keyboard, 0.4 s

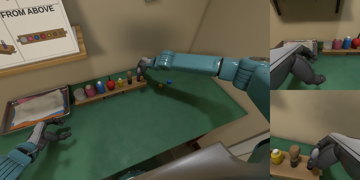R 20 510 510, -44 90 -3, -10 -2 99, 13, tips 15 33 124, 22 60 125, 4 62 125. L -286 502 186, 46 79 41, 67 0 -74, 52, tips 15 -14 124, 21 -81 126, 4 -80 125. Base. Head -20 53. Camera 1364, 0 80 61, 100 0 0

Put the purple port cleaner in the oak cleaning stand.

R> f2 s2 i1 l1 x13
